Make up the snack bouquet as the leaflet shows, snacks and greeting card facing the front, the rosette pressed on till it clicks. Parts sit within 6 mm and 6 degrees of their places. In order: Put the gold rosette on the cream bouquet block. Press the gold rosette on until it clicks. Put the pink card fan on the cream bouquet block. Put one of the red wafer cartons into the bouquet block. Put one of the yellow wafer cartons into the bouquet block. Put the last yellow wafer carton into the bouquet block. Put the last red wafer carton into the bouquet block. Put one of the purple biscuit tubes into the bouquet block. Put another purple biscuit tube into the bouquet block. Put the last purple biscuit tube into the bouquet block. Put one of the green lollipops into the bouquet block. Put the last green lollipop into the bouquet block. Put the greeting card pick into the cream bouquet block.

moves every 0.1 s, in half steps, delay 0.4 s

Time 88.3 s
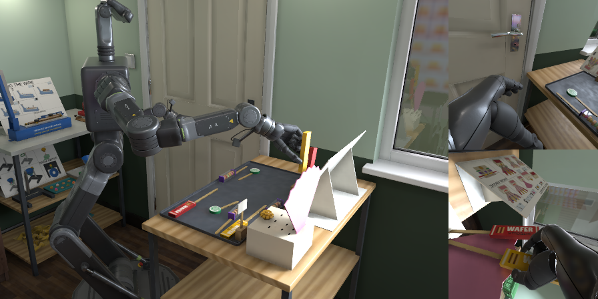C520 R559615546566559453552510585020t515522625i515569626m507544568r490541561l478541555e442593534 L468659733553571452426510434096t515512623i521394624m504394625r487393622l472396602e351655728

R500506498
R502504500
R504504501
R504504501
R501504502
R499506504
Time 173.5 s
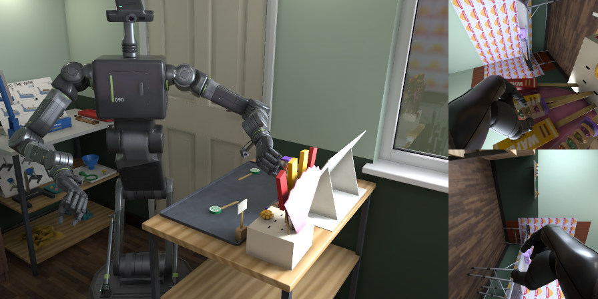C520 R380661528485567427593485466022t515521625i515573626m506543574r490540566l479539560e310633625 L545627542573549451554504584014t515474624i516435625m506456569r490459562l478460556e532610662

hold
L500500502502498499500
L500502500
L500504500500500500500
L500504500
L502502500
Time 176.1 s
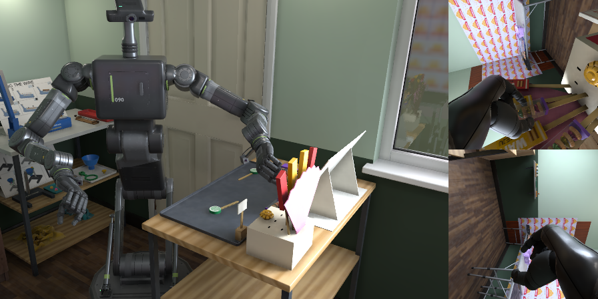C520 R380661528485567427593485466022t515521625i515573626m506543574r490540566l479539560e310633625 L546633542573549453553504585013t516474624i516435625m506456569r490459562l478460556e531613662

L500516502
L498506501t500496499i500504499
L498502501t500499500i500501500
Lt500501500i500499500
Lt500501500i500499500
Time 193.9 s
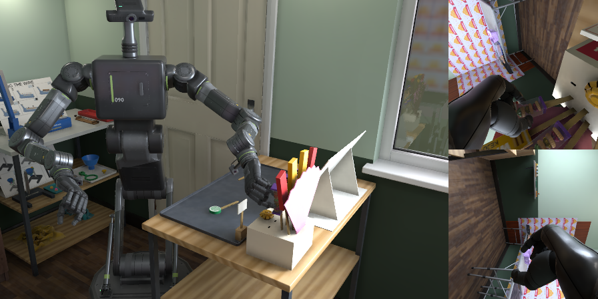C520 R380661528485567427593485466022t515521625i515573626m506543574r490540566l479539560e310633625 L538643529581548466549477584011t515470624i515431625m507456568r490459561l479460555e521615641

Li500497500
L498496501t501504500m500500501r500500501
Lt501504500i500500499m500500503r500500502l500500502
Li500501500
Lt500502500m500500503r500500502
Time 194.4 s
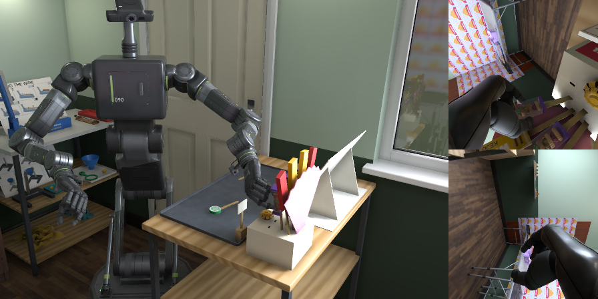C520 R380661528485567427593485466022t515521625i515573626m506543574r490540566l479539560e310633625 L538643529581548466549477584016t514473624i515428625m507456568r490459561l479460555e521615641

Ll500501501
Lr500501501
Lt500501500l500501501
hold
hold
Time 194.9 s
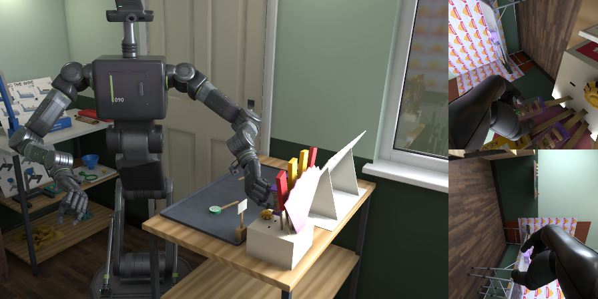C520 R380661528485567427593485466022t515521625i515573626m506543574r490540566l479539560e310633625 L538643529581548466549477584020t515477624i515427625m507456572r490459564l479460557e521615641

L490492506
L479486509
L466480520500496500500m500500501r500500501
L455476530501492502500t500503500i500498500
L452478543502486509500t500509500i500492500m499500501l500500501
L453482556501480513500t500512500i500489500m499500501
L458490568502472517500i500491500r500500501
L462494575503468521500m500500501
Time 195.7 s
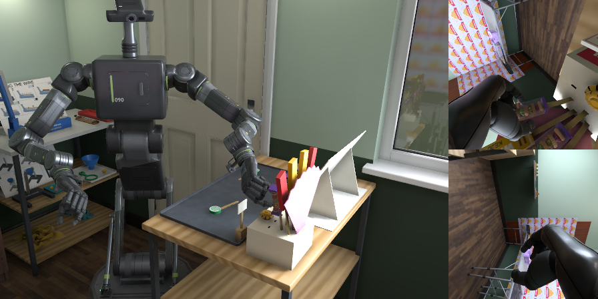C520 R380661528485567427593485466022t515521625i515573626m506543574r490540566l479539560e310633625 L534641531581548466549477584021t515478624i515428625m507456572r491460564l479461558e522615642

L468498578502466523500
L471500581504466524500
L475502582504466526500
L479502583505468528500e513498528
L486504587507470531500
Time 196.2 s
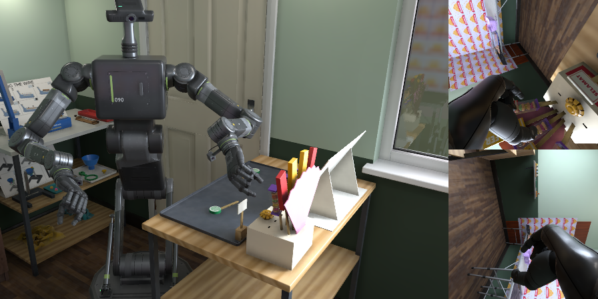C520 R380661528485567427593485466022t515521625i515573626m506543574r490540566l479539560e310633625 L523638546580558482535481592039t515490624i515416625m506456574r491460566l478461559e523617646

L491506591509472531500
L499510593508474533500
L505512594509478535500
L513516596511482538500
L517518593513486536500e540434593
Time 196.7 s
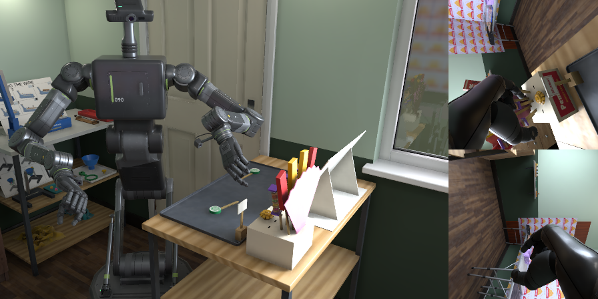C520 R380661528485567427593485466022t515521625i515573626m506543574r490540566l479539560e310633625 L517640567566575504513483598039t515491624i515416625m506456574r491460566l478461559e526618654

L515516584512492534500e525452589
L514516576511494530500e502494579
L515518572509494529500e483534574
L520522584510494532500e467556580
L525528597512496534500
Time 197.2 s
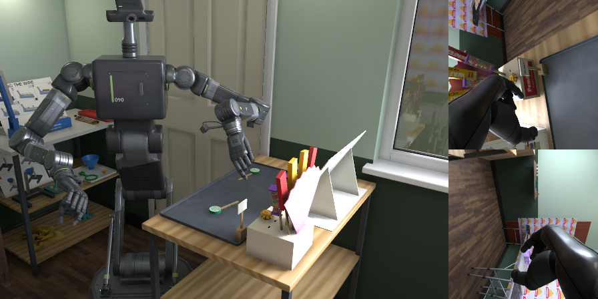C520 R380661528485567427593485466022t515521625i515573626m506543574r490540566l479539560e310633625 L518644591539590521502477597039t515491624i515416625m506456574r491460566l478461559e534609673

L527534610512496534500
L527536612510496534500
L525536612506496533500
L523538611503496530500
L523540611499496527500
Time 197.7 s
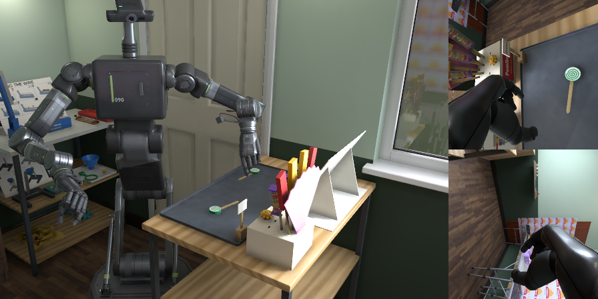C520 R380661528485567427593485466022t515521625i515573626m506543574r490540566l479539560e310633625 L522650612511595530505469595039t515491624i515416625m506456574r491460566l478461559e529616695

L523540611498494524500
L523538611494492523500
L523538613490490522500
L523538613487490519500
L525536614483490516500
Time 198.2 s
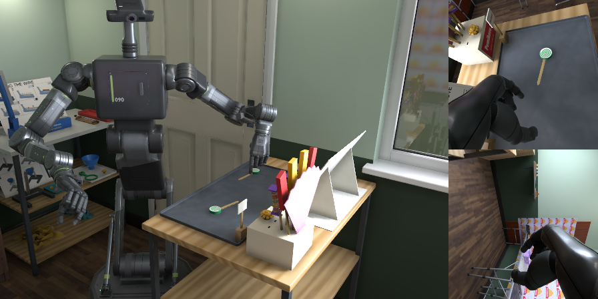C520 R380661528485567427593485466022t515521625i515573626m506543574r490540566l479539560e310633625 L528660641484593533511468594039t515491624i515416625m506456574r491460566l478461559e513627717

L526534614481490516500
L527532610480490515500
L527528606481492516500
L525524597482492514500
L518516575487494509500
